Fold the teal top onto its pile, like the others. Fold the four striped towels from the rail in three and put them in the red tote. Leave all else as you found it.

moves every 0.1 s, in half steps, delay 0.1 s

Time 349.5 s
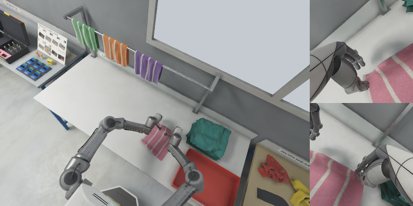C557 R583846391498599513553490584000t519552631i527562636m505560634r489555631e587762282 L546849419504600506448507415042t514478634i525420635m507420635r488419632e449769371

Rt503530481 L499524498t500502500i500498500m500498500r500499500
Rt503530481 L499526498t499505500i500495500m500495500r500495500
Rt503530481 L499526498t500502500i500499500m500498500r500498500
Rt503530481 L499520498t499504500i500496500m500496500r500495500
Rt503530481 L499516498t499505500i500495500m500495500r500495500e517512490
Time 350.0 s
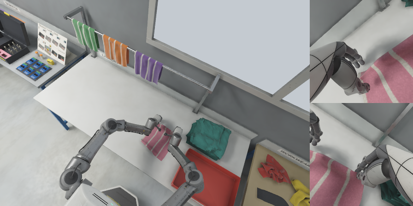C557 R583846391498599513553490584000t519552631i527562636m505560634r489555631e587762282 L547856419504600506448507415051t513483634i525416635m507415635r488415632e451774369

Rt503530481 Le514506492
Rt503530481
Rt503530481
Rt503530481
Rt503530481
Rt503530481 L498502497
Rt503530481 L498506497
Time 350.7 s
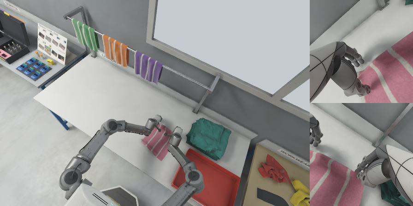C557 R583846391498599513553490584000t519552631i527562636m505560634r489555631e587762282 L547858419504600506448507415061t512488634i525411635m507410635r488410632e452775369

Rt503530481 L496508498
Rt503530481 L496508498
Rt503530481 L497508499
Rt503530481 L499506498
Rt503530481 L496504498
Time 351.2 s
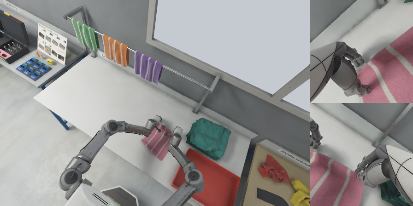C557 R583846391498599513553490584000t519552631i527562636m505560634r489555631e587762282 L547860419504600506448507415061t512488634i525411635m507410635r488410632e452777368

Rt503530481 L496506498
Rt503530481
Rt503530481 Lt500498500i500502500m500502500r500502500
Rt503530481 Lt500494500i500503500m500501500r500505500
Rt503530481 Lt500499500i500501500r500502500
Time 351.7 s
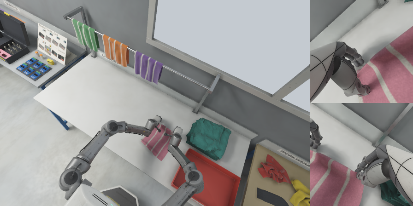C557 R583846391498599513553490584000t519552631i527562636m505560634r489555631e587762282 L547860419503600506448507415061t512488634i525411635m507411635r488410632e453777368

Rt503530481 L499506498t501496500i500503500m500503500r500502500
Rt503530481 Lt501489499i499506500r500504500
Rt503530481 Lt500499500i500501500m500501500r500501500
Rt503530481 Lt500498501i500500501m500502500r500501500
Rt503530481 L496506498i500499500
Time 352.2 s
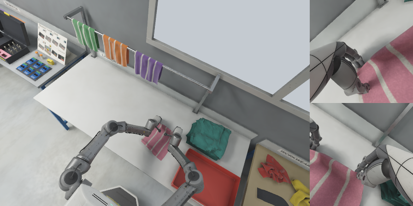C557 R583846391498599513553490584000t519552631i527562636m505560634r489555631e587762282 L547860419503600506448507415051t513482633i525417635m507414635r488416632e453777367

Rt503530481 Lt500499501i500503500m500503500r500502500
Rt503530481 L496508498t500497500m500501500r500504500
Rt503530481 Lt501481497i499511499m500506499r500506500
Rt503530481 Lt503466491i499518496m500510497
Rt503530481 Lt504461487i498521495m500513497r500505500
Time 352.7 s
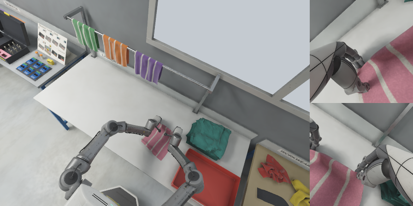C557 R583846391498599513553490584000t519552631i527562636m505560634r489555631e587762282 L547860419503600506448507415044t514479634i525420635m507417635r488419632e453777368

Rt503530481 Lt502477492i499515496m500511498r500506500
Rt503530481 Lt498497500i500505500m500506500r500508500
Rt503530481 L498500497t497505503i500502501m500502501r500508500
Rt503530481 L498504497t497508504i500501501m500501501r500507500
Rt503530481 L496508498t497509504i500500501m500501501r500505500
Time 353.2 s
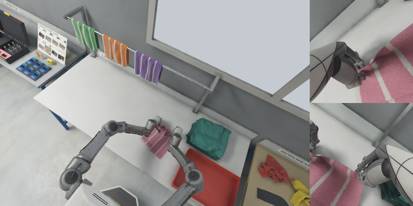C557 R583846391498599513553490584000t519552631i527562636m505560634r489555631e587762282 L547862419504600506448507415003t519452628i524435633m507431633r488429632e453778367

Rt503530481 Lt498508503i501499501r500504500
Rt503530481 Lt498508503i501498501m500500501
Rt503530481 L498510497
Rt503530481 Lt498510503i500495501m500497501r500497500
Rt503530481 Lt497515503i500491501m500493501r500491500
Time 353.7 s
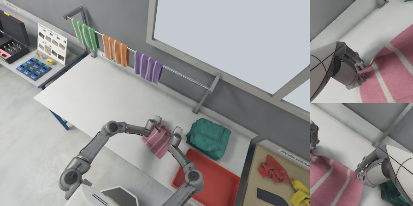C557 R583846391498599513553490584000t519552631i527562636m505560634r489555631e587762282 L547861419504600507448508415008t517458631i524435634m507432634r488435632e453779367

Rt503530481 Lt497517503i500490501m500492501r500490500
Rt503530481 Lt497519503i501491501m500493501r500491500
Rt503530481 Lt497519503m500495501
Rt503530481 L494510494t496520503i500499500
Rt503530481 Lt496520503
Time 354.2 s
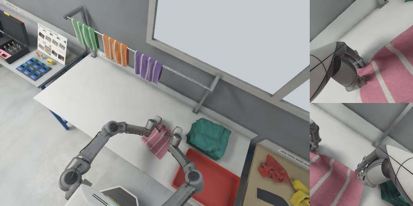C557 R583846391498599513553490584000t519552631i527562636m505560634r489555631e587762282 L547861419504600507448508415026t516465632i525423636m507423635r488423632e453778367

Rt503530481 L495510496t498510503i500503500m500502500r500502500
Rt503530481 L495510496t500497500i500504499m500503499r500505500
Rt503530481 L495510496t501481496i499511498m500507498
Rt503530481 L496508498t500502501i500501500m500502500r500500499
Rt503530481 Lt500495499i500504499m500503499r500501500
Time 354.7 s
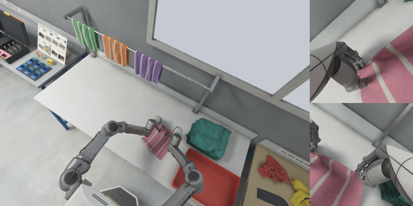C557 R583846391498599513553490584000t519552631i527562636m505560634r489555631e587762282 L547861419503600506448507415023t516466632i525428635m507425635r488427632e453778367

Rt503530481 Lt501484494i499512496m500507498r500505500
Rt503530481 Lt503470486i498521493m499512496
Rt503530481 Lt503472486i498518494m499510497r500505500
Rt503530481 L498502497t502478489m500508498r500504500
Rt503530481 L496506498t501481491i498514495r500504500
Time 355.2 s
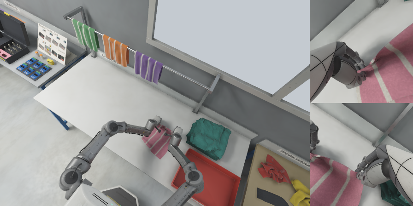C557 R583846391498599513553490584000t519552631i527562636m505560634r489555631e587762282 L547862419504600506448507415002t518453629i524436633m506433633r488432632e453778367

Rt503530481 Lt500486494i499511496m500505499
Rt503530481 Lt499493498i499508498m500503500r500503500
Rt503530481 L498508497t499498500i500505499m500502500
Rt503530481 Lt499501501i500503500m500501501
Rt503530481 Lt499498500i500504499m500502500r500502499
Rt503530481 Lt499495499i499505499
Rt503530481 Lt500488496i499509497m500504499
Rt503530481 Lt502476488i498516494m499508497
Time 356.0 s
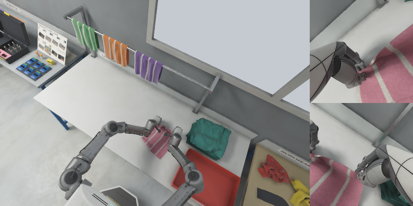C557 R583846391498599513553490584000t519552631i527562636m505560634r489555631e587762282 L547861419504600507448508415002t518455631i524437634m507435634r488437631e453779367

Rt503530481 Lt503471484i498520491m499510496
Rt503530481 Lt503471484r500502500
Rt503530481 L496508498t503471484m500510496
Rt503530481 Lt503471484m500511496r500503500
Rt503530481 Lt503471484i495521491
Rt503530481 Lt503470484r500503499
Rt503530481 Lt503470484m500512496r500503499
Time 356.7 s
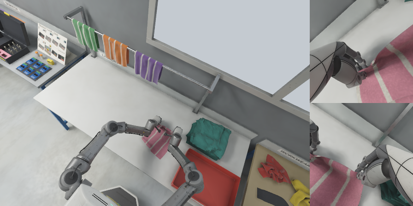C557 R583846391498599513553490584000t519552631i527562636m505560634r489555631e587762282 L547861419504600507448508415000t518454631i530439634m506435634r488438632e453779367

Rt503530481 Lt504469483i491518492m499513495r500504499
Rt503530481 Lt504468483
Rt503530481 Lt504468483i490518492m499513495
Rt503530481 Lt504469483i491520491
Rt503530481 Lt503470483i494523490
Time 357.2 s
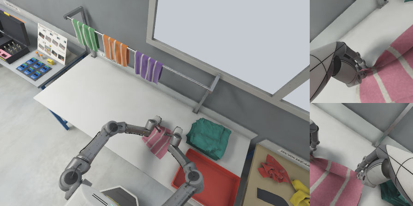C557 R583846391498599513553490584000t519552631i527562636m505560634r489555631e587762282 L547861419504600507448508415000t519451630i524436635m506437634r488441631e453779367

Rt503530481 Lt503471483i500526489
Rt503530481 Lt503471483r500501500
Rt503530481 Lt503471483m500510495
Rt503530481 Lt503471483
Rt503530481 Lt503470483
Rt503530481 Lt503470483
R499498498t503530481 L497506495t503470483
R498494497502500499500t503530481 L493494492497500499500t503470483i500527488m500511495
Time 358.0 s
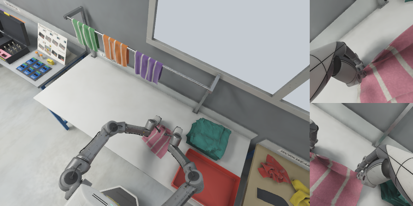C557 R583846391498599513553490584000t519552631i527562636m505560634r489555631e587762282 L547861419504600507448508415000t519451630i521436636m506439634r488443631e453779367

R495488496t503530481 L491478489t503470483r500501500
R493484492502500499500t503530481 L488460488501500497500t503470483
R492480491503500498500t503530481 L489448486500500496500t503470483
R493478488503498498500t503530481 L487446487500500496500t503470483
R492476486503498498500t503530481 L488446484500500496500t503470482m499512494e478466513
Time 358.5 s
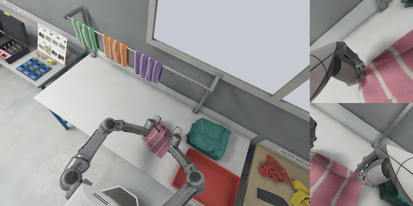C557 R583843390499599515552488584000t519552631i527562636m505560634r489555631e589761280 L545855417506600506448509415000t519450631i522435636m507438635r488443631e447774371

R489470481505500497500t503530481 L483446475501500495500t503470482e467466515
R484460474507500496500t503530481 L478442467505500492500t503470482r500501500e461470517
R479446466510500494500t503530481 L472438458508500490500t503470482
R475434459513500494500t503530481 L467436450510500489500t503470482
R471428452513500494500t503530481 L466434444512502488500t503470482
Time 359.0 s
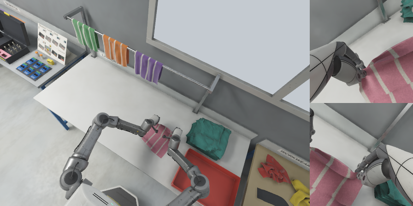C557 R580834385503598521551481584000t519552631i527562636m505560634r489555631e594757273 L541839410513599511449516415000t519450631i522435636m506438635r488444631e436765376

R470426450513500494500t504530481e519466463 L466434444513502487500t503470482e454480509
R469428453515500493500t504530481e517466466 L465434446514502489500t503470482
R472430454514498492500t504530481e514472468 L467434450514500489500t503470482
R474432457514498492500t504530482e512474469 L472436454514500489500t503470482
R475434459514500492500t504530482 L474434457514502489500t503470482
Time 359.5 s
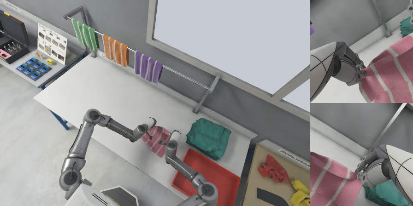C557 R572814373509594534549466580000t519552631i527562636m505560634r489555631e600749262 L533822397524594523451533419000t519450631i522435636m506438635r488444631e422759378

R475434462514500492500t504530481m500490495 L475434459514502489500t503470482
R475434462515500491500t504530481 L475434459514500489500t503470482e480482502
R476434461515500491500t504530481 L476434461515500491500t503470482e485478502
R476434461517500490500t504530481 L477434462515500491500t503470482e488478500
R478436464517500490500t504530481 L478436464515500491500t503470482e490484499
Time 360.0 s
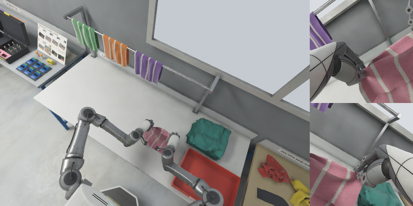C557 R566796363516587547546451574000t519552631i527562636m505559634r489555631e602743254 L526804387534587536455549425000t519450631i522435636m506438635r488444631e415755379

R479438469515500491500t504530481 L480436467517500490500t503470482e493484500
R481438472514500489500t504530481 L482436471517500490500t503470482e496480500
R482438474514500489500t504530481 L484438474515500491500t503470482
R484440474515500491500t504530481 L486440476516500492500t503470482
R488438479515500491500t504530481 L488438479516500492500t503470482
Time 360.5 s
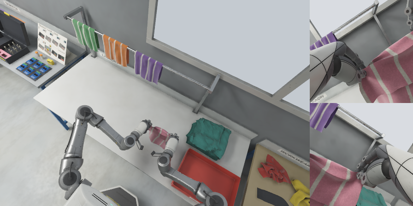C557 R562779356524577559540437566000t519552631i527562636m505559634r489555631e603738250 L522787379542577548460563433000t519450631i522435636m506438635r488444631e413749379

R489438481517502490500t504530481e498482492 L489436481515500491500t503470482e499478498
R488442484515500491500t504530481 L490442483515500491500t503470482e501476497
R489450486512500493500t504530481 L491450485514500492500t503470482e501480497
R494460490510500494500t504530481 L493462488510500494500t503470482
R496480493t504530481 L496480493t503470482i498528487
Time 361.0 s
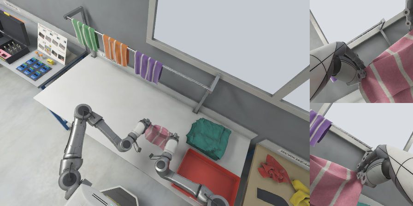C557 R559763351530566569535425557000t519552631i527562636m505559634r489555631e603733247 L519771375548566558465574443000t519450631i522435636m506438635r488444631e412744378

Rt504530481 Lt503470482
Rt504530481 Lt503470482
Rt504530481 Lt503470483m500513494
Rt504530481 Lt503470483
Rt504530481 Lt503470483i495528488
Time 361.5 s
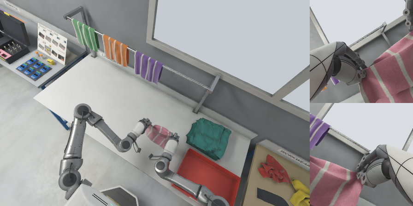C557 R559761351531564570534424555000t519552631i527562636m505559634r489555631e603733247 L519768375549565559466576445000t519449631i526436636m507438635r488444631e412743378

Rt504530481 Lt503470482
Rt504530481 L498500497t503470482m498514494r500501500
Rt504530481 Lt504469481i495528487m498514493
Rt504530481 Lt504469481i495529487
Rt504530481 Lt504469481m500514493
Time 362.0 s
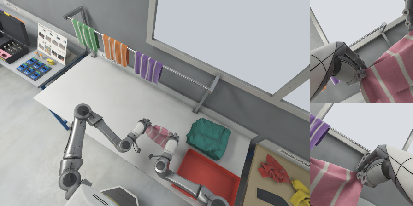C557 R559761351531564570534424555000t519552631i527562636m505559634r489555631e603733247 L519769375549565559466576445000t519450631i525436636m506439636r488445631e412743378

Rt504530481 Lt504469481
Rt504530481 Lt504468481r500501500
Rt504530481 Lt504468481
Rt504530481 Lt504468481
Rt504530481 Lt504468481
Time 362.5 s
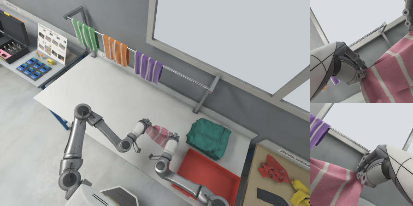C557 R559761351531564570534424555000t519552631i527562636m505559634r489555631e603733247 L519769375549565559466576445000t519450631i526437637m506439636r488446631e412743378

Rt504530481 Lt504468481
Rt504530481 Lt504468481
Rt504530481 Lt504468481
Rt504530481 Lt504468481
Rt504530481 Lt504468481
Rt504530481 Lt504468481
Rt504530481 Lt504468481
Rt504530481 Lt504468481
Rt504530481 Lt504468481
Rt504530481 Lt504468481
Rt504530481 Lt504468481
Rt504530481 Lt504468481
Rt504530481 Lt504468481
Rt504530481 Lt504468481
Rt504530481 Lt504468481
Rt504530481 Lt504468481
Rt504530481 Lt504468481
Rt504530481 Lt504468481
Rt504530481 Lt504468481
Rt504530481 Lt504468481
Rt504530481 Lt504468481
Rt504530481 Lt504468481
Rt504530481 Lt504468481
Rt504530481 Lt504468481
Rt504530481 Lt504468481
Rt504530481 Lt504468481
Rt504530481 Lt504468481
Rt504530481 Lt504468481
Rt504530481 Lt504468481
Rt504530481 Lt504468481
Rt504530481 Lt504468481
Rt504530481 Lt504468481
Rt504530481 Lt504468481
Rt504530481 Lt504468481
Rt504530481 Lt504468481
Rt504530481 Lt504468481
Rt504530481 Lt504468481
Rt504530481 Lt504468481
Rt504530481 Lt504468481
Rt504530481 Lt504468481
Rt504530481 Lt504468481
Rt504530481 Lt504468481
Rt504530481 Lt504468481
Rt504530481 Lt504468481
Rt504530481 Lt504468481
Rt504530481 Lt504468481
Rt504530481 Lt504468481
Rt504530481 Lt504468481
Rt504530481 Lt504468481
Rt504530481 Lt504468481
Rt504530481 Lt504468481
Rt504530481 Lt504468481
Rt504530481 Lt504468481
Rt504530481 Lt504468481
Rt504530481 Lt504468481
Rt504530481 Lt504468481
Rt504530481 Lt504468481
Rt504530481 Lt504468481
Rt504530481 Lt504468481
Rt504530481 Lt504468481
Rt504530481 Lt504468481
Rt504530481 Lt504468481
Rt504530481 Lt504468481
Rt504530481 Lt504468481
Rt504530481 Lt504468481
Rt504530481 Lt504468481
Rt504530481 Lt504468481
Rt504530481 Lt504468481
Rt504530481 Lt504468481
Rt504530481 Lt504468481
Rt504530481 Lt504468481
Rt504530481 Lt504468481
Rt504530481 Lt504468481
R497490499502500499500t504530481 L499496498t504468481
R497480499503500498500t504530481 L499492498t504468481
R496472498t504530481 L501488497t504468481
R496468498503500498500t504530481 L502486496502498499500t504468481
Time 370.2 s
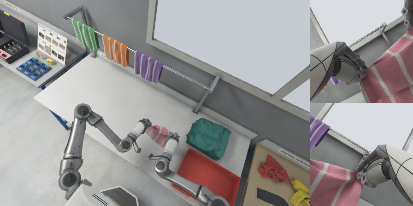C557 R559759351531563571533423554000t519552631i527562636m505559634r489555631e603732247 L519768375549565559466576444000t519450631i526437637m506439636r488446631e412743378

R496470498503500498500t504530481 L501486497t504468481
R496476498503500498500t504530481 L501488497t504468481
R496484498t504530481e497488502 Lt504468481
Rt504530481e497490502 Lt504468481
Rt504530481 Lt504468481
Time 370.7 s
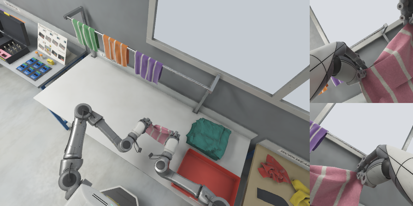C557 R558753351532561572532421553000t519552631i527562636m505559634r489555631e602729246 L520765374548564560467576445000t519450631i526437637m506439636r488446631e413742378

R499498498t504530481 Lt504468481
Rt504530481 Lt504468481
Rt504530481 Lt504468481 B500499500
Rt504530481 Lt504468481 B500495500
Rt504530481 Lt504468481 B499487500
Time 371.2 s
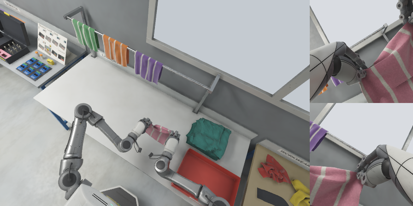C557 R558752351532561572532421553000t519552631i527562636m505559634r489555631e602728246 L520766374548564560467576445000t519450631i526437637m506439636r488446631e413742378

Rt504530481 L502498496t504468481 B498478500
Rt504530481 Lt504468481 B498469500
Rt504530481 Lt504468481 B497462500
Rt504530481 Lt504468481 B496455500
Rt504530481 Lt504468481 B496448500
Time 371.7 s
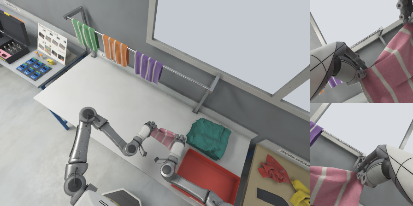C557 R569752344532561572532421553000t519552631i527562636m505559634r489555631e612728238 L530766367548564560467576445000t519450631i526437637m506439636r488446631e424742370

Rt504530481 Lt504468481 B496442500
Rt504530481 Lt504468481 B495437499
Rt504530481 Lt504468481 B495434499
Rt504530481 Lt504468481 B495431500
Rt504530481 Lt504468481 B495428500
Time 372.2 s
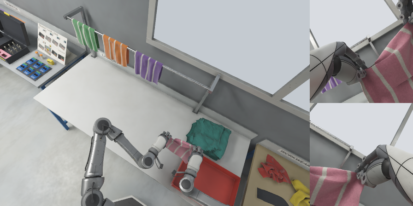C557 R594752325532561572532421552000t519552631i527562636m505559634r489555631e638728220 L556766349548564560467576445000t519450631i526437637m506439636r488446631e449742352

Rt504530481 Lt504468481 B494428500
Rt504530481 Lt504468481 B494428499
Rt504530481 Lt504468481 B495429499
Rt504530481 Lt504468481 B495431500
Rt504530481 Lt504468481 B495434500
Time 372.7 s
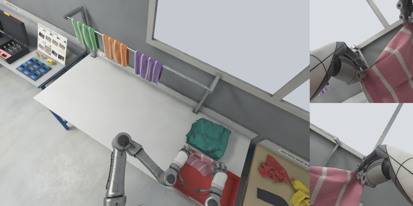C557 R625752302532561572532421552000t519552631i527562636m505559634r489555631e669728197 L587765326548564560467576445000t519450631i526437637m506439636r488446631e481742330

Rt504530481 Lt504468481 B495439500
R493498500t504530481 Lt504468481 B496444500
Rt504530481 Lt504468481 B496451500
Rt504530481 Lt504468481 B497457499
Rt504530481 Lt504468481 B497464499
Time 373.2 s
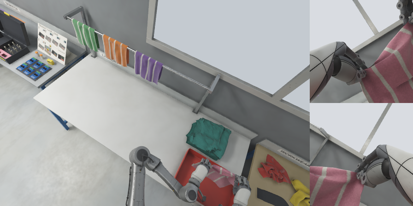C557 R651753283532561572532421552000t519552631i527562636m505559634r489555631e694728179 L613765307548564560467576445000t519450631i526437637m506439636r488446631e506742311

Rt504530481 Lt504468481 B498472500
Rt504530481 Lt504468481 B499480500
Rt504530481 Lt504468481 B499489500
Rt504530481 Lt504468481
Rt504530481 Lt504468481
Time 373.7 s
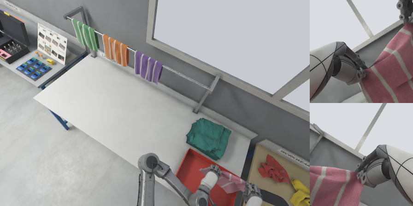C557 R662753275532561572532421552000t519552631i527562636m505559634r489555631e705728171 L624766299548564560466576445000t519450631i526437637m506439636r488446631e517742303

Rt504530481 Lt504468481
Rt504530481 Lt504468481
Rt504530481 Lt504468481
Rt504530481 Lt504468481
Rt504530481 Lt504468481
